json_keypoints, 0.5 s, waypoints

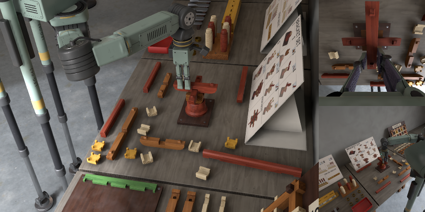R 609 102 135, 0 0 -100, 29 -96 0, 25. Base. Camera 1211 -899 939, -46 64 -61, 84 53 -8
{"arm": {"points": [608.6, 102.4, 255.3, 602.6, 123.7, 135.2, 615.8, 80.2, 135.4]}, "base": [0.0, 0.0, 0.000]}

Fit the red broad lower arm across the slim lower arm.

{"arm": {"points": [609.3, 101.6, 239.3, 606.2, 111.7, 119.3, 612.3, 92.3, 119.3]}, "base": [-0.7, 0.0, 0.000]}
